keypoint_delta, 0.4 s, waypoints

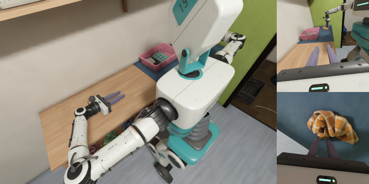R 568 743 1090, 1 100 5, 35 -4 93, 29. L -167 595 511, 68 24 69, 71 0 -70, 33. Base. Camera 773, -7 75 66, 100 9 0

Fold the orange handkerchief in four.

R500515500500499501500499501 L501500500 B500500500
